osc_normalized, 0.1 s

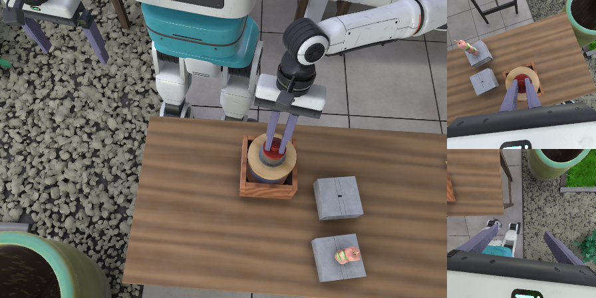R 320 -200 1136, 0 0 -100, 0 -100 0, 128. L 404 283 1058, 34 0 -94, 0 -100 0, 20. Base. Camera 720 239 1770, -36 -9 -93, -23 97 0

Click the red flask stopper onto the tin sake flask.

[0.000, 0.000, 0.000, 0.000, 0.000, 0.000, -1.00, 0.001, -0.001, -0.007, 0.000, 0.000, 0.000, 0.33, 0.000, 0.000, 0.000]
